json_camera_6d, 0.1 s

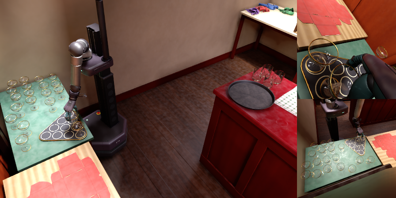R -597 136 1883, 0 75 66, -42 60 -68, 81, tips 15 -1 124, 24 94 126, 6 95 125, -10 43 56, -22 42 51. Base. Camera 1483, 0 -75 -66
{"arm": {"position": [-0.597, 0.136, 1.883], "rotation": [0.908, 0.280, -0.312, -0.419, 0.598, -0.683], "gripper": 0.081, "thumb": [0.015, -0.001, 0.124], "index": [0.024, 0.094, 0.126], "middle": [0.006, 0.095, 0.125], "ring": [-0.010, 0.043, 0.056], "little": [-0.022, 0.042, 0.051]}, "base": [0.000, 0.000, 0.000]}

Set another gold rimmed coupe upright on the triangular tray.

{"arm": {"position": [-0.594, 0.142, 1.886], "rotation": [0.908, 0.279, -0.312, -0.419, 0.598, -0.683], "gripper": 0.066, "thumb": [0.016, 0.013, 0.125], "index": [0.023, 0.088, 0.126], "middle": [0.006, 0.089, 0.125], "ring": [-0.010, 0.043, 0.055], "little": [-0.021, 0.041, 0.052]}, "base": [0.000, 0.000, 0.000]}
